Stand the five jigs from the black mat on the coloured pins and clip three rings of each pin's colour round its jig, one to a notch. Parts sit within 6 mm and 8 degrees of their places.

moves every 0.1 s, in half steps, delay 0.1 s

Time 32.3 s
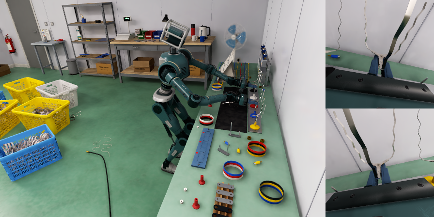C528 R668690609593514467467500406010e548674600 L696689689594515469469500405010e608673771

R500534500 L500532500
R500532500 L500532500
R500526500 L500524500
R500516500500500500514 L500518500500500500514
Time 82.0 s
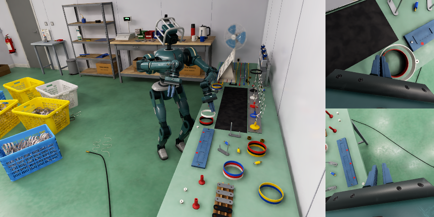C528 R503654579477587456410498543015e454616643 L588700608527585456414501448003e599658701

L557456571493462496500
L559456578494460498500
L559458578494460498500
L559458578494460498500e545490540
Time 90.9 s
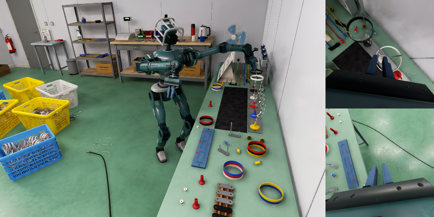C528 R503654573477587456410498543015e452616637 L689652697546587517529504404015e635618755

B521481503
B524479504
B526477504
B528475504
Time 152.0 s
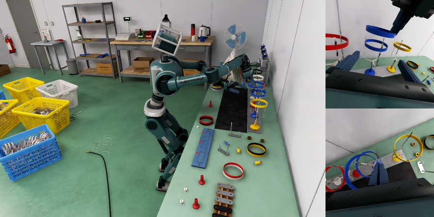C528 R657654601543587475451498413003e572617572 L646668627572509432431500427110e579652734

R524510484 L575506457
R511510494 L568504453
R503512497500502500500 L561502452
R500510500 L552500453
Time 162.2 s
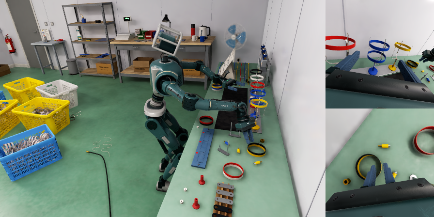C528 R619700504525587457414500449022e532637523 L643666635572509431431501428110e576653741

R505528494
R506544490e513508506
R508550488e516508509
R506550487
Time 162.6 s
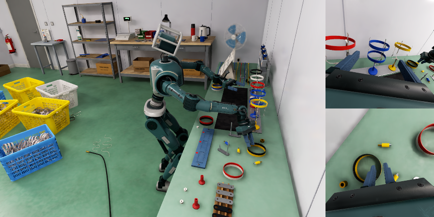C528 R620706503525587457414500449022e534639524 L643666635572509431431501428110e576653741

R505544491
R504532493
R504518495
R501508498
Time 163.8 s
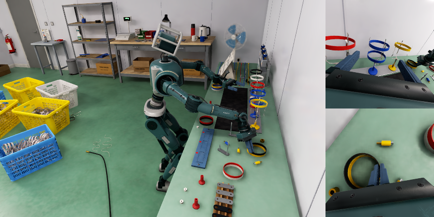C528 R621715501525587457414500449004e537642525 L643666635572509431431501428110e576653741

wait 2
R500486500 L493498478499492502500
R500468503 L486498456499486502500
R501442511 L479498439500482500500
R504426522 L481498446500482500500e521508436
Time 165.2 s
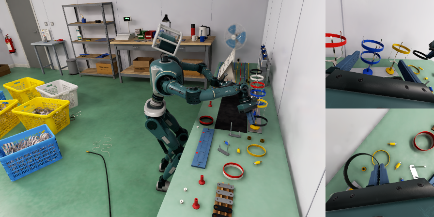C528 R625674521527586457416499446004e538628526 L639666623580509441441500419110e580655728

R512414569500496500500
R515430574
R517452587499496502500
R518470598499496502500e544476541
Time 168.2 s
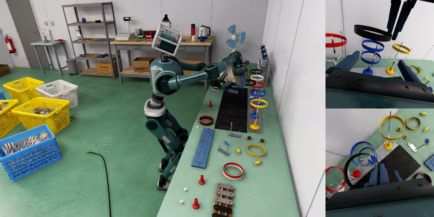C528 R642653613531587461425497434004e573615581 L639666623580509441441500419110e580655729

B501505500
B502509500
B503511500
B504514500
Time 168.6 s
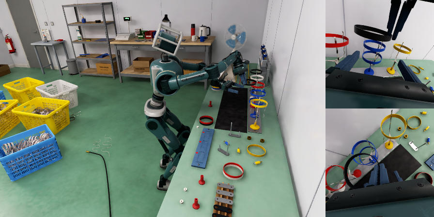C528 R643653615531587461425497434004e574615583 L640666625580509441441500419110e581655730

B505516500
B505519500
B506521500
B507524500
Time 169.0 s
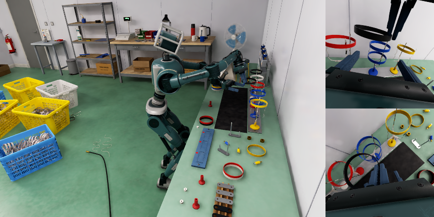C528 R645653622531587461425497434004e576615589 L642666632580509441441500419110e583655737

B507526500
L500500500 B508528500
B508530500
B509532499
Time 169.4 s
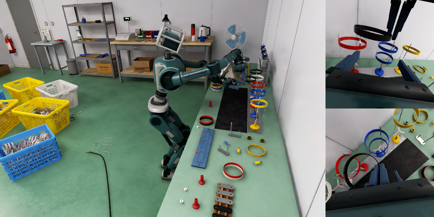C528 R649653633531587461425497434004e580615600 L646666643580509441441500419110e587655747

B509534499
B510536500
B510537500
B511538500
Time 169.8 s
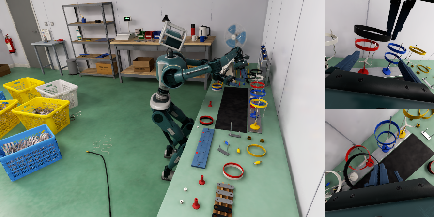C528 R654653647531587461424497435004e585615613 L651666657580509441441500419110e592655761

B511539500
B511540500
B511541500
B511541500
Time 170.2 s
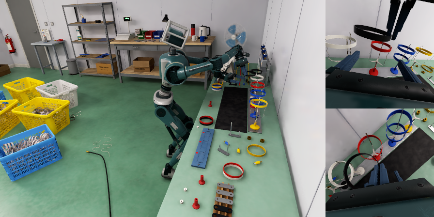C528 R660653663531587461424497435004e590615629 L657666673580509441441500420110e598655777

B511541500
B512541500
B512541500
B512542500
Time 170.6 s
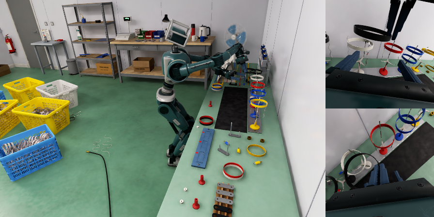C528 R666653680531587461424497435004e596615646 L663666690580509441441500420110e604655793

B511541499
B511541499
B511539500
B511538500
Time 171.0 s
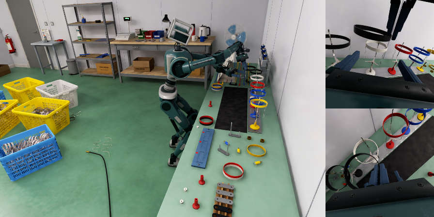C528 R672653696531587461424497435004e602615663 L669666706580509441441500420110e610655810

B510537500
B509536500
B509534500
B509532500
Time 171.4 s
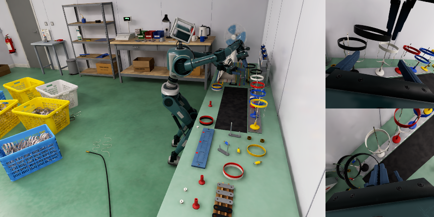C528 R677653711531587460424497435004e608615678 L674666722580509441441500420110e615655825

B509531500
B508529500
B507527500
B507524500
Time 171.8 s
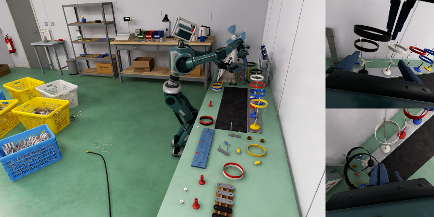C528 R681653724531587460424497435004e612615691 L679666734580509441441500420110e620655838

B506522500
B506519500
B505517500
B504514500
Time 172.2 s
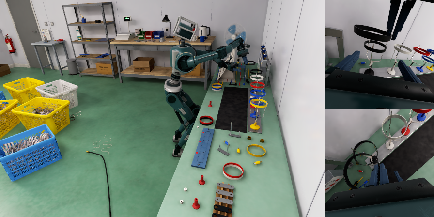C528 R685653733531587460424497435004e616615700 L682666743580509441441500420110e623655847

B503511500
B502508500
B501506500
hold
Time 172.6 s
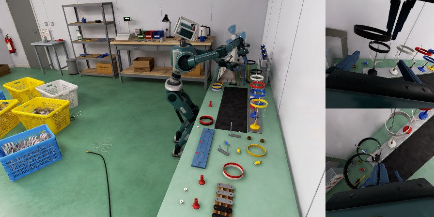C528 R686653737531587460424497435004e617615705 L683666747580509441441500420110e625655852

hold
hold
hold
hold
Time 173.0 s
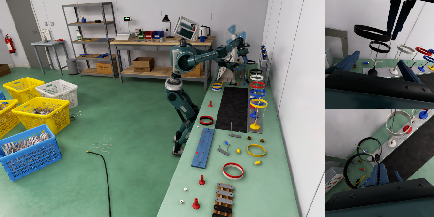C528 R686653737531587461424497435004e618615706 L683666747580509441441500420110e625655853

R501500498 L501500498
R508502485 L513506488
R516504469500502500500 L531510474
R529506448500504500500 L553516458
R538506435500504500500 L566516446501500498500e511504433
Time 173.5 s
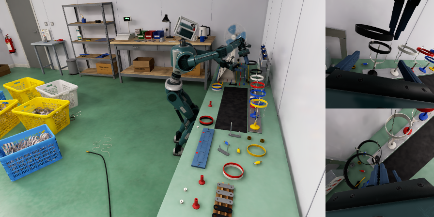C528 R688653733530587460424497435004e617615704 L688667744580509441441500420110e626656850

R538508432500504500500 L570512444e511500424
R532508443 L569506446e508496422
R522510460500502500500 L565502453e504498423
R513510477 L558502458e498496429
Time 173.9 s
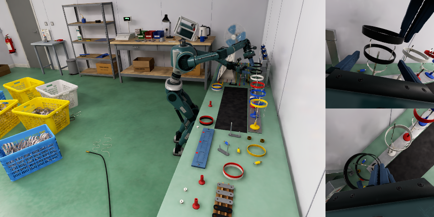C528 R696655720529587460422497437004e617617702 L702669732580509441441501420110e628656835

R506512490 L543502469e499498441
R503510497 L527498478500500500490e497496460
R500508500 L514498491e499498480
R500506500 L505500497e499498492
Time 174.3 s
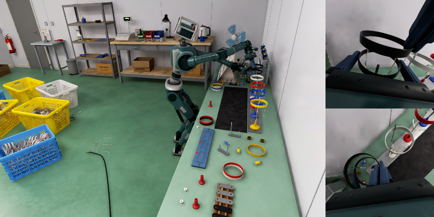C528 R697657718529587459422497438004e618619701 L710669726580509441440501420106e627656823

L500508500e500504497
L500514500
L500528500500500500493
L500536500500500500504
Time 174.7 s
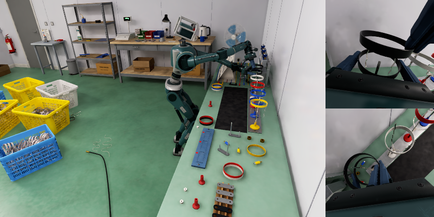C528 R697658718529587459422497438004e618619701 L711670726580509441441501420106e627656822

L500542500
L500538500
L500530500
L500520500
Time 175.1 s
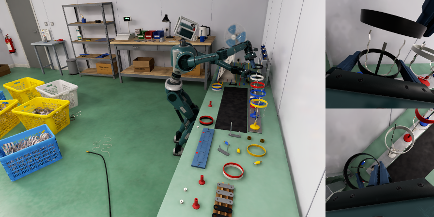C528 R697658718529587459422497438004e618619701 L711679726580509441440501420106e625662820

L500514500
hold
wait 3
R500502500 L500500500
R500506500
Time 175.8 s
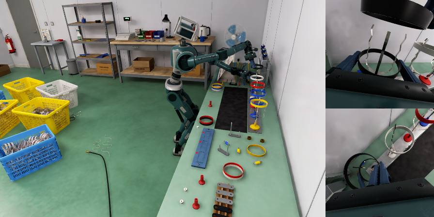C528 R697658718529587459422497438004e618619701 L711681726580509441441501420106e624664819

R500514500
R500520500
R500524500
R500524500
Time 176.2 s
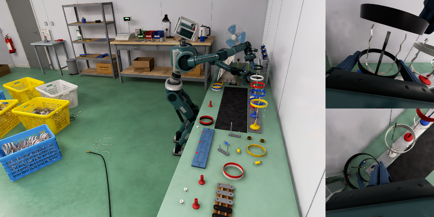C528 R697660718529587459422497438004e618620700 L711681726580509441440501420106e624665819

R500524500
R500526500
R500528500
R500524500
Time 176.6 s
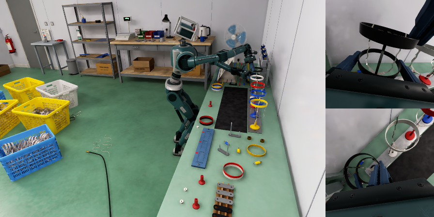C528 R697665718529587459422497438004e618623700 L711681726580509441440501420106e624664819

R501518498 L499504502
R501514498 L499508502
L500516500
R500504500 L500520497e495510490
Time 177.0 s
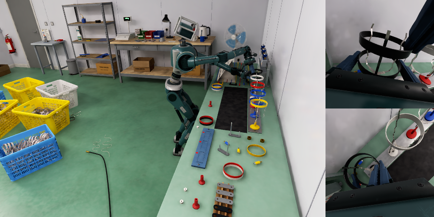C528 R697670718529587459422497438004e618625699 L710682726580509441440501420106e623665819

L498520499e497508495
L500512500e497506497
Le498504499
hold
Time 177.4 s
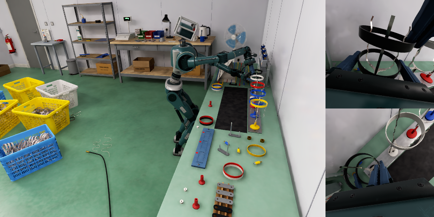C528 R697670718529587459422497438004e618625699 L710685726580509441440501420106e622667818

L500500500
hold
R500500500500500500511 L500500500500500500510
hold
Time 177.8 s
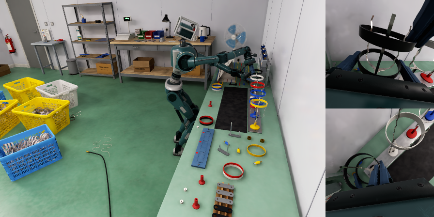C528 R697670718529587459422497438004e618625699 L710685726580509441440501420107e622667818

hold
hold
R500498500 L497500503
R498484499 L484500512
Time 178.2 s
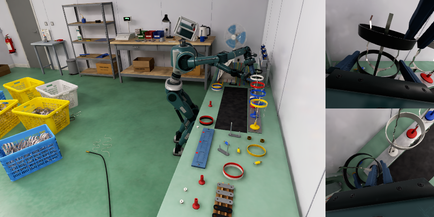C528 R697670718529587459422497438015e618625699 L710685726580509441440501420110e622667818

R500468500e499480504 L466498526
R499446502e498468509 L445494542
R499432502e498462514 L430486553
R499438502 L424472556
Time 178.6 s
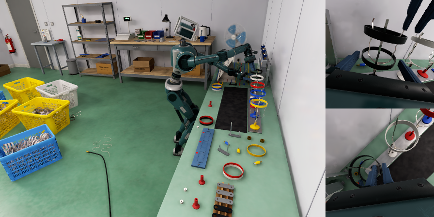C528 R697662718529587459422497438015e618622700 L702685733580509441441501420110e623668828

R500454500 L426454554e501478586
R500478500 L431438551e501466581
L437430548e502460568
L449440537e499466552
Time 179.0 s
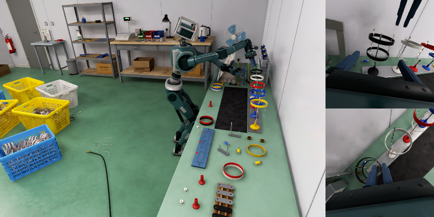C528 R697654718529587460422497438015e617617702 L687675744580509441441501420110e624664846

L463454526e498474536
L482476514e498488517
L495490503e500494506
hold
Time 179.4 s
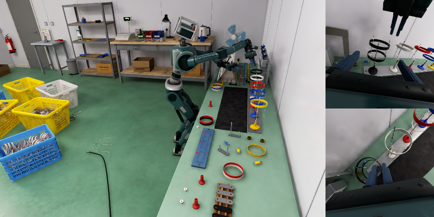C528 R697654718529587459422497438015e617617702 L680667749580509441441501420110e623658855

hold
R485494505500492500507 L500500500
R470488510500484500500
R450478517500474500500
